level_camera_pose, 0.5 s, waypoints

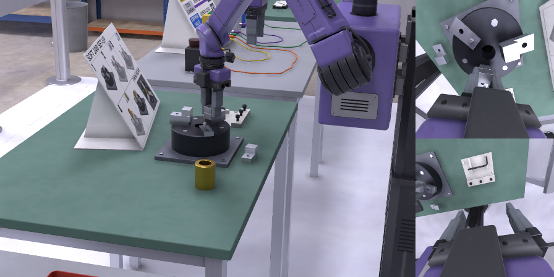R 143 446 1990, 0 100 0, 27 0 96, 94. L 15 602 1770, -1 100 0, -71 0 70, 28. Base. Camera 708, 0 36 93, 100 -1 0
R536611747500600500527500596094 L504651692499600500429500570028 B500500500

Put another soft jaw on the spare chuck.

R536611748 L504649692499600500429500570044
